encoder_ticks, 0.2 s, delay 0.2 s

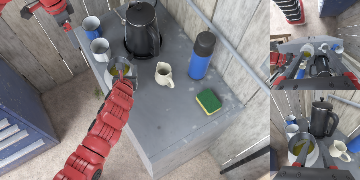R joints -44 19 7 9 35 -15 145, 705 326 1060, 47 67 -57, 82 -57 1, 36. L joints 86 37 -34 5 22 -39 -8, 564 436 1249, 0 0 -100, 0 100 0, 80. Torso joints 853. Camera 543 -141 1954, 14 38 -91, 87 -49 -8
1552,2269,2130,2146,2446,1882,3703,36,3022,2470,1663,2110,2303,1600,1954,80,853

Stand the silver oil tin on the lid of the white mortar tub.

1541,2259,2142,2165,2442,1867,3738,40,3023,2470,1662,2110,2303,1600,1954,80,853
